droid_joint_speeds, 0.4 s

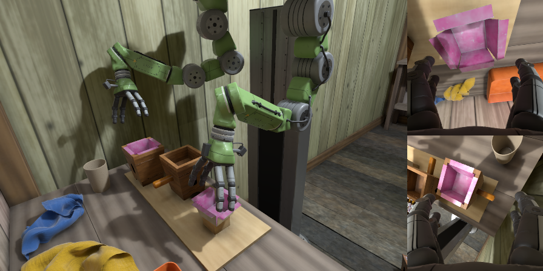R joints 32 -25 89 55 98 -158 125, 459 -307 242, 22 37 -90, 29 -91 -30, 126, tips 18 -74 147, 18 74 147, -18 74 147, -18 -74 147. L joints -5 -20 42 98 137 120 40, 496 168 134, 38 0 -92, 22 97 9, 126, tips 18 75 147, 18 -74 146, -18 -74 146, -18 75 147. Torso joints 809. Base. Camera 850 569 542, -60 -69 -41, -73 68 -8

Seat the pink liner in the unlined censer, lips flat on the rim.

[0.00, 0.00, 0.00, 0.00, 0.00, 0.00, 0.00, 0.00, 0.000, 0.000, 0.000, 0.000, 0.000, 0.000, 0.000, 0.000, 0.000, 0.000, 0.000, 0.000, 0.02, 0.01, -0.13, 0.06, 0.06, -0.06, 0.54, 0.00, 0.000, 0.000, 0.000, 0.000, 0.000, 0.000, 0.000, 0.000, 0.000, 0.000, 0.000, 0.000, 0.000, 0.000, 0.000, 0.000]
